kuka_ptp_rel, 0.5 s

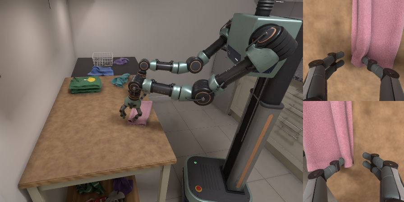R joints 38 -11 54 -1 -81 5, 649 -98 38, 19 16 -97, 98 1 19, 44, tips 0 -31 146, 12 30 147, -12 30 146. L joints 35 -9 59 1 -83 3, 641 124 38, 19 -16 -97, -98 0 -19, 44, tips 0 31 145, 12 -30 147, -12 -30 146. Torso joints 741. Base. Camera 451 944 632, 7 -86 -50, -99 -12 5

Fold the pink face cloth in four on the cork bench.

R: PTP_REL {A1 -1.47, A2 -0.37, A3 4.77, A4 -0.76, A5 -1.51, A6 0.16}
R: GRIP(44.2)
L: PTP_REL {A1 0.36, A2 -0.10, A3 1.82, A4 -0.22, A5 -0.31, A6 0.37}
L: GRIP(43.8)
